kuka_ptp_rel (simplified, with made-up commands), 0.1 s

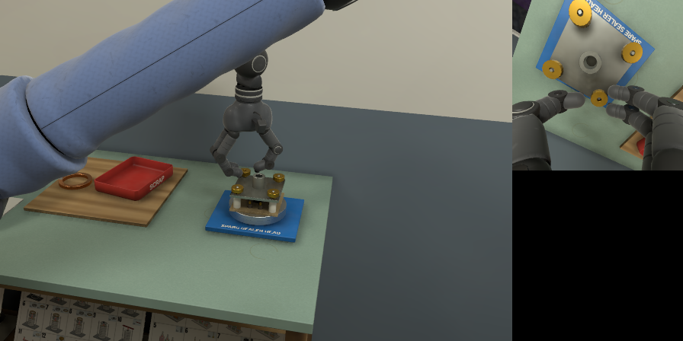R joints 8 121 -19 116 -67 23 14, 481 -693 94, 0 0 -100, -16 99 0, 32, tips 0 -30 158, 15 24 160, -15 24 160. Torso joints 495. Base. Camera -600 -508 620, 89 -17 -43, -17 -98 4

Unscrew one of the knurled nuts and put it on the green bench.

PTP_REL {A1 -0.01, A2 -0.08, A3 -0.10, A4 0.02, A5 0.06, A6 -0.13, A7 0.00}
GRIP(27.5)
SET_thumb({thumb_x 0.0, thumb_y -1.7, thumb_z 0.1})
SET_index({index_x 0.0, index_y 2.2, index_z -1.4})
SET_middle({middle_x 0.0, middle_y 2.2, middle_z -1.4})
